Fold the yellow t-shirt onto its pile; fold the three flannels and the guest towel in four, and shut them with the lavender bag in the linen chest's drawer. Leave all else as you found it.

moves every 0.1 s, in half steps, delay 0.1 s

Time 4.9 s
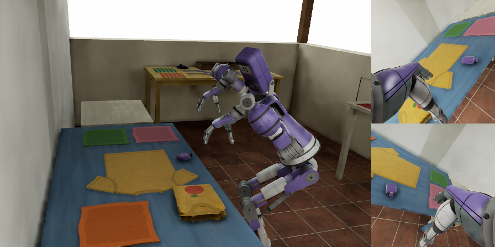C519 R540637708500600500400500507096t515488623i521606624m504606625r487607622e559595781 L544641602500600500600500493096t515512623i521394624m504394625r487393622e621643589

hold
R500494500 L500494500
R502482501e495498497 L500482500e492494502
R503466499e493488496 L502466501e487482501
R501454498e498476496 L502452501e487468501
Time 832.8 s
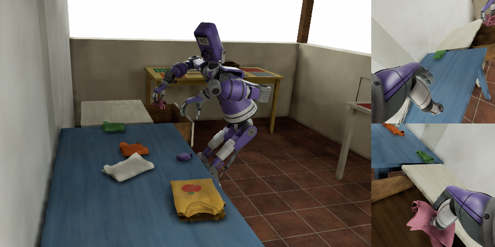C519 R460674879500600500418500442012t508535623i518561625m504563626r488562622e528605945 L514644702487599504594514470060t515491624i521416626m504416625r488415622e612609709

R477524574500518500500e523496506
R479528575500518500500m500488495
R479534575500520500500
R480536570502518501500
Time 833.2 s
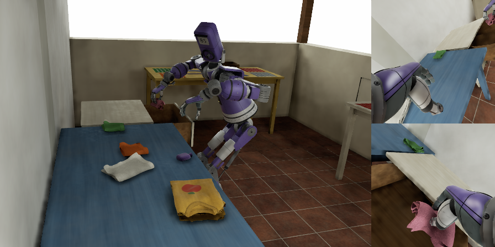C519 R455680897500600500411500455012t507535623i518560625m503563625r488562622e533604946 L514644702487599504594514470060t515491624i521416626m504416625r488415622e612609709

R481540569502518501500i502480492
R482540560500516500500
R482544555500514500500
R483546544502512501500t510535484
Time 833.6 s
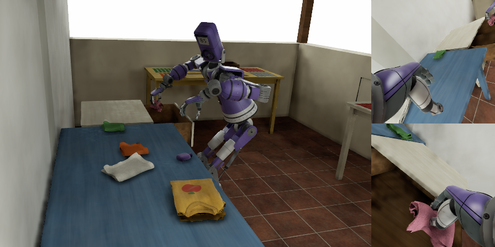C519 R451689910500600500406500465011t509534624i523558625m503562625r488562622e532604946 L514644702487599504594514470060t515491624i521416626m504416625r488415622e612609709

R486548536502510501500
R487550527500508500500m501488495
R487556520500508500500
R484562516500508500500
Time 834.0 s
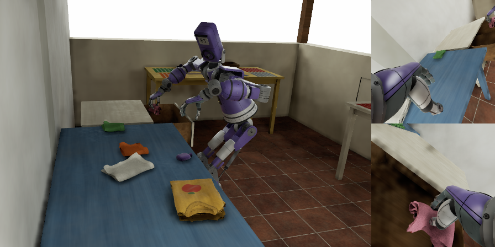C519 R448699916500600500404500471011t509534624i523558625m504562625r488562622e529607945 L514644702487599504594514470060t515491624i521416626m504416625r488415622e612609709

R482568512
R482566509502504501500
R482562505
R484548502
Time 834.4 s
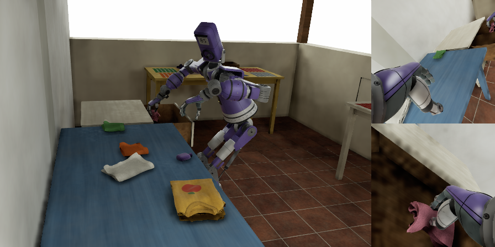C519 R445713918500600501403500474011t508534624i523558625m504562625r488562622e521614942 L514644702487599504594514470060t515491624i521416626m504416625r488415622e612609709

R490538501500502500500
R494520501
hold
hold
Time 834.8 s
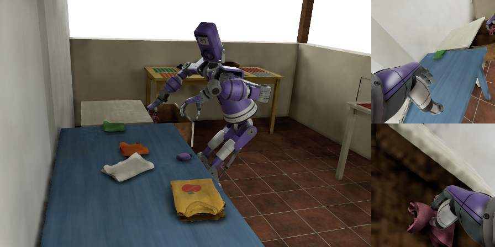C519 R443719918500600501403500475011t508534624i523558625m504562625r488562622e517619940 L514644702487599504594514470060t515491624i521416626m504416625r488415622e612609709

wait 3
R500504500
R500508500
R500512500
R499512502
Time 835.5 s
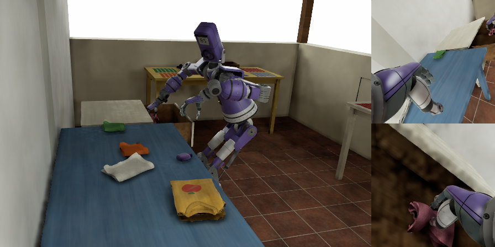C519 R443720918500600501403500475011t508534624i523558625m504562625r488562622e516620939 L514644702487599504594514470060t515491624i521416626m504416625r488415622e612609709

R499512502
R500510500499500502500
R500510500
R500512500
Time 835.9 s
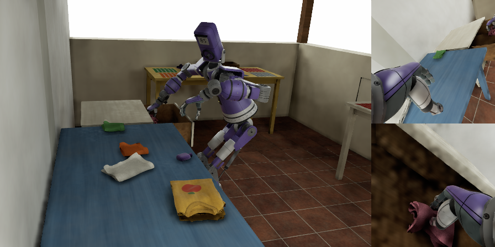C519 R443723918500600500403500475011t508534624i523558625m504562625r488562622e516621939 L514644702487599504594514470060t515491624i521416626m504416625r488415622e612609709

R497512501
R499512502
R499512502
R500512500
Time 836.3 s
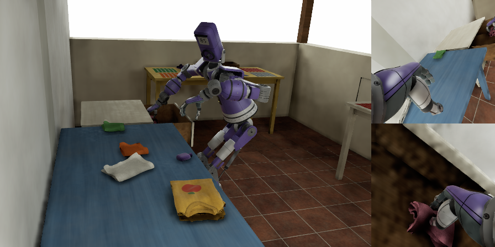C519 R443726918500600500403500475011t508534624i523558625m504562625r488562622e515623938 L514644702487599504594514470060t515491624i521416626m504416625r488415622e612609709

R500510500
R500512500
R500512500
R500512500
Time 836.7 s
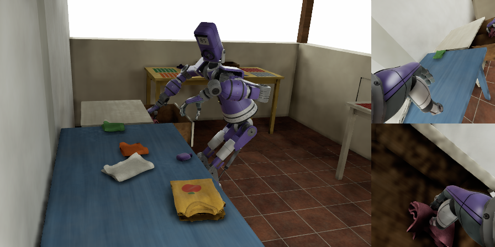C519 R443728918499600500403499475011t508534624i523558625m504562625r488562622e514625938 L514644702487599504594514470060t515491624i521416626m504416625r488415622e612609709

R502512501498500499500
R502512501
R500512500
R500512500
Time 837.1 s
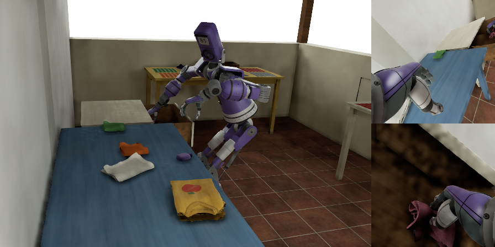C519 R443731918500600499403500474011t508535624i523558625m504562625r488562621e513627936 L514644702487599504594514470060t515491624i521416626m504416625r488415622e612609709

R502512501
R500500500
hold
hold
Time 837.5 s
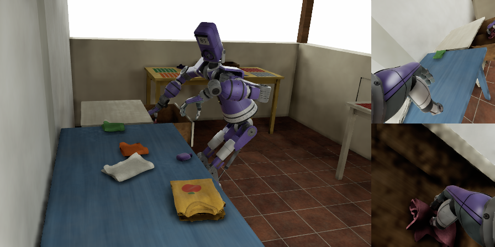C519 R443731918500600500403500474011t508535624i523558625m504562625r488562621e513627936 L514644702487599504594514470060t515491624i521416626m504416625r488415622e612609709

hold
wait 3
R499502502
hold
Rt509529488i497485494m500490496r500497499
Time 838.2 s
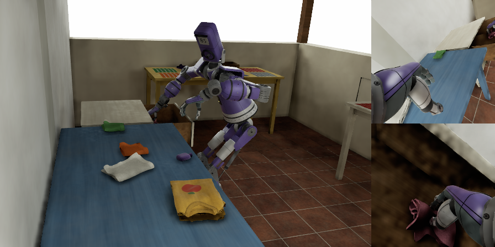C519 R443731918500600499403500474010t508535624i523558625m504562625r488561621e513627936 L514644702487599504594514470060t515491624i521416626m504416625r488415622e612609709

Rt508514496i497494498m500495498r500499500
Rt507500500i498502500m500499500r500501500
Rt507498501i498503500
Rt508499501i499502500
Rt507501500i499501500m500499500r500501500
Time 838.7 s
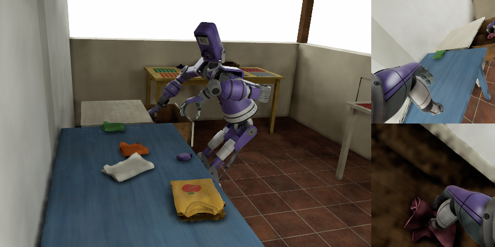C519 R443731918500600499403500474018t512529625i521563626m504563626r488563621e513627936 L514644702487599504594514470060t515491624i521416626m504416625r488415622e612609709

Rt505501499i500502499m500501499r500502500
hold
hold
R500502500t502500499i500502500m500502499r500503500
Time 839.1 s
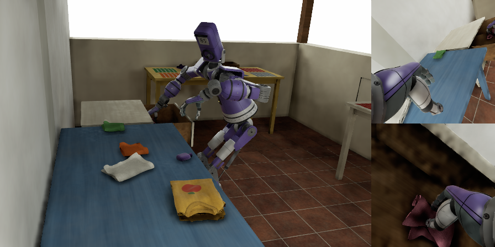C519 R443731918500600499403500474022t516528624i521565625m504565625r488564621e513627936 L514644702487599504594514470060t515491624i521416626m504416625r488415622e612609709

Rt502499499i500503500m500503499
R500502500t501498499i500503500m500504500r500503500
Rt501497499i500504500m500504500r500503500
R500502500t500495500i500504500m500505500r500504500
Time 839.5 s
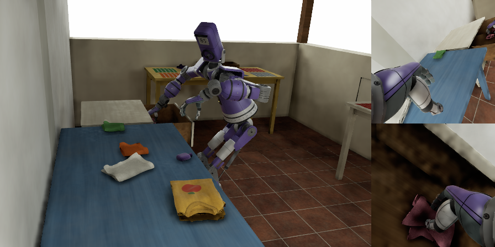C519 R443731918500600499403500474028t517526623i521569625m504569625r488568621e513627936 L514644702487599504594514470060t515491624i521416626m504416625r488415622e612609709

Rt500494501m500506501r500504500
R500502500t499493501i500503501r500505500
Rt499493501r500504500
R500502500t499494500i500503500r500503500
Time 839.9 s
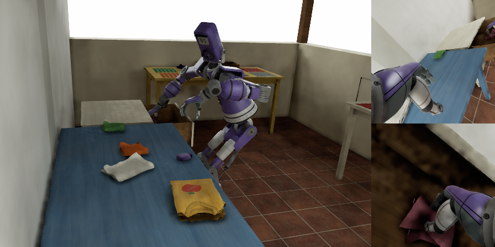C519 R443732918500600499403500475040t516519624i521573626m504575625r488574621e513627936 L514644702487599504594514470060t515491624i521416626m504416625r488415622e612609709

Rt499494500i500503500m500502500r500504500
R500504500r500503500
hold
Rt500497500i500503500m500502500r500502500
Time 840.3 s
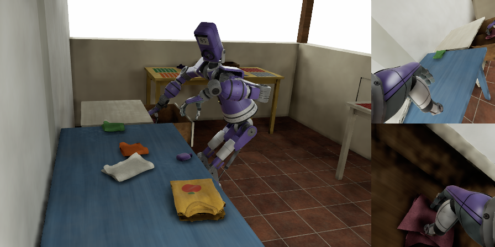C519 R443732918500600499403500475047t515514624i521576626m504576625r488577621e513628936 L514644702487599504594514470060t515491624i521416626m504416625r488415622e612609709

Rt500496500i500503500m500503500r500502500
Rt500497500
Rt499496500i500504500m500504500r500504500
R500502500
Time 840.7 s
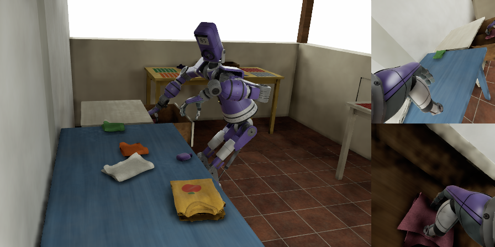C519 R443732918500600499403500475053t515511624i521579626m504579625r488579621e513628936 L514644702487599504594514470060t515491624i521416626m504416625r488415622e612609709

hold
Rt500497500i500502500m500502500r500502500
R499502502t500496500i500503500m500503500r500503500
Ri500504500
R498502499t500498500
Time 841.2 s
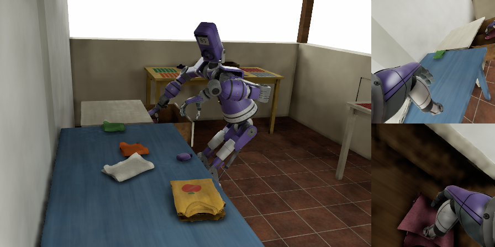C519 R443732918500600499403500475060t515508624i521582626m504583625r488584621e513628936 L514644702487599504594514470060t515491624i521416626m504416625r488415622e612609709

Rt500498500i500504500m500502500r500502500
R500502500t500497500i500505499m500503500r500502500
Rr500502500
R500504500t501498500
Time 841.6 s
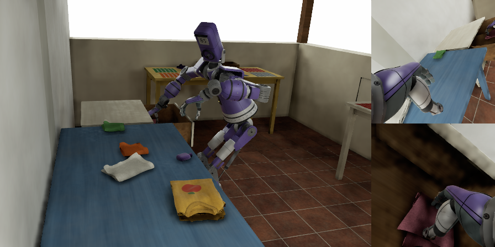C519 R443733918500600499403500475065t515506624i521587625m504585625r488586621e513628936 L514644702487599504594514470060t515491624i521416626m504416625r488415622e612609709

R500502500m500502500
hold
hold
Rt500500501i500500501
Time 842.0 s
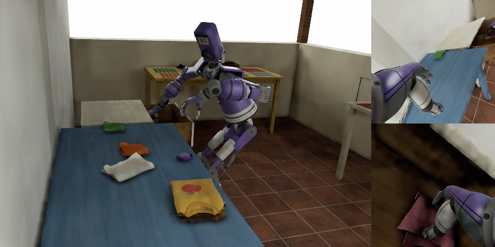C519 R443733918500600499403500475067t515506624i521588625m504587625r488587621e513628936 L514644702487599504594514470060t515491624i521416626m504416625r488415622e612609709

Rm501501500
Ri500499501
R500500500t500504500i500497500m500499500r500497500
R500498500t501517499i500490500m500495500r500495500
R500492500t502530495i500483498m500491499
R500486500t502532493i500481497m500489498r500495500
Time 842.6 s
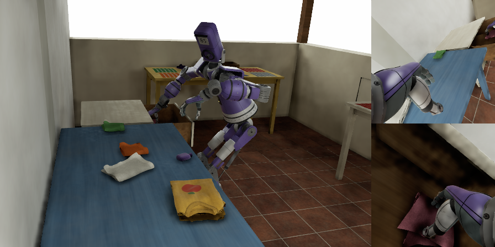C519 R443732918500600499403500475052t515516625i521582626m504584625r488583621e513628936 L514644702487599504594514470060t515491624i521416626m504416625r488415622e612609709

R500480500503500499500t501519496i500485498m500488499r500491500
R500474500t500503500i500493500m500490500r500488500
R500468500500500500500t500496502r500488500
R500462500t499496501i500497500m500496500r500491500
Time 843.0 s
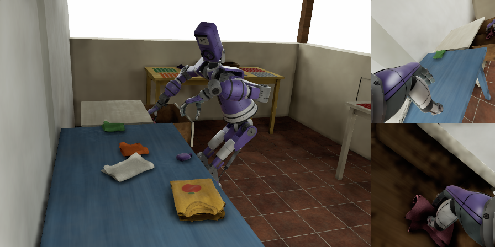C519 R443728918500600501403500475021t516534622i521569625m504571624r488572622e514624938 L514644702487599504594514470060t515491624i521416626m504416625r488415622e612609709

R503458502t499497501r500494500
R507456500500498500500t499498501m500498501r500496500
R513446499500494500500t499498501
R517440499500492500500i500499500r500498500
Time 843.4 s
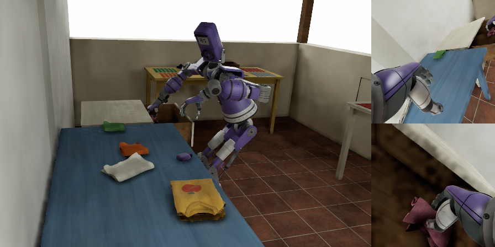C519 R444718918500600501404500474025t515528624i521567625m504568625r488565622e518617941 L514644702487599504594514470060t515491624i521416626m504416625r488415622e612609709

R522432500498492499500r500498500
R527426499498490499500m500499500r500498500
R529422500500488500500
R529428500500488500500t500498500i500502501m500502500r500505500
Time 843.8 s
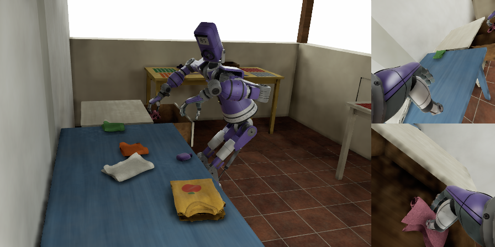C519 R449704918500600500406500467025t515527624i521567625m504567625r488562622e528608945 L514644702487599504594514470060t515491624i521416626m504416625r488415622e612609709

R524440499500490500500t500492500i500508501m500508500r500513500e546472511
R517456499t500487500i500513500m500513500e536484507
R510474499498496499500t500483500i500516500m500516500r500515500
Ri500512500m500512500r500513500
